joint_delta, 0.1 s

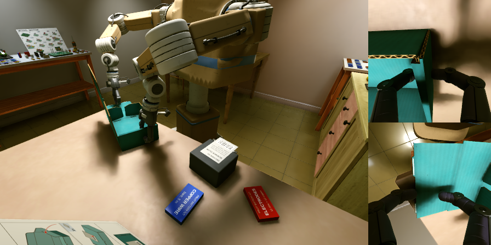R joints 83 44 -110 103 -54 -7 54, 373 -247 22, 7 22 -97, -3 98 22, 34, tips 0 -29 132, 0 22 130. L joints 85 15 -114 111 -64 -28 93, 346 123 24, 23 -8 -97, 0 100 -8, 4, tips 0 9 127, 0 -11 131. Torso joints 546. Base. Camera 485 678 465, -43 -72 -54, -87 50 2

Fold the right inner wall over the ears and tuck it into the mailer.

R507522517520510524498484t500509497i500500500 L497499500497505499497496t500485492i500528476 B500500500
